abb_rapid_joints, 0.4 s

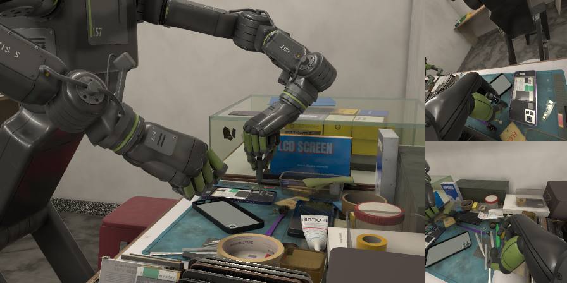R joints 106 86 -146 124 32 -6 91, 370 -243 135, 0 65 -76, 100 0 0, 16, tips 17 25 107, 17 69 108, 6 44 74, -10 40 66, -21 39 59. L joints 76 20 -98 72 -60 81 82, 410 54 93, -7 4 -100, 81 58 -3, 2, tips 17 -34 124, 16 -56 126, 6 -45 62, -10 -44 55, -20 -38 54. Torso joints 449. Base. Camera 609 -901 349, -29 93 -21, 95 30 -1
T_ROB_R: MoveAbsJ [106.0,85.8,-145.7,123.7,31.6,-5.7,91.3], vmax, fine, tool0;
T_ROB_R: g_MoveTo 16.0;
T_ROB_R: Set_thumb [17.2,25.3,106.5];
T_ROB_R: Set_index [17.2,68.7,107.6];
T_ROB_R: Set_middle [6.4,43.8,74.0];
T_ROB_R: Set_ring [-9.6,40.0,66.1];
T_ROB_R: Set_little [-21.1,39.1,59.4];
T_ROB_L: MoveAbsJ [75.9,20.3,-98.4,72.1,-59.6,80.6,82.0], vmax, fine, tool0;
T_ROB_L: g_MoveTo 1.5;
T_ROB_L: Set_thumb [17.1,-34.0,124.0];
T_ROB_L: Set_index [16.2,-55.8,125.7];
T_ROB_L: Set_middle [6.5,-45.3,62.0];
T_ROB_L: Set_ring [-10.0,-43.7,55.4];
T_ROB_L: Set_little [-20.4,-38.3,54.4];
Set_torso [449.2];
Set_base [0.0,0.0,0.0];

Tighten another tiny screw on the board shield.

T_ROB_R: MoveAbsJ [106.1,85.8,-145.7,123.8,31.6,-5.8,91.3], vmax, fine, tool0;
T_ROB_R: g_MoveTo 16.3;
T_ROB_R: Set_thumb [17.4,24.7,106.6];
T_ROB_R: Set_index [17.4,69.2,107.7];
T_ROB_R: Set_middle [6.4,43.7,73.3];
T_ROB_R: Set_little [-21.4,39.5,59.0];
T_ROB_L: MoveAbsJ [75.3,20.1,-98.6,71.6,-59.9,80.4,81.3], vmax, fine, tool0;
T_ROB_L: g_MoveTo 0.0;
T_ROB_L: Set_thumb [18.1,-52.1,118.0];
T_ROB_L: Set_index [20.1,-36.5,117.5];
T_ROB_L: Set_middle [6.5,-45.3,61.9];
T_ROB_L: Set_ring [-10.2,-43.8,55.2];
T_ROB_L: Set_little [-19.8,-38.3,54.5];
Set_base [0.2,0.0,0.0];
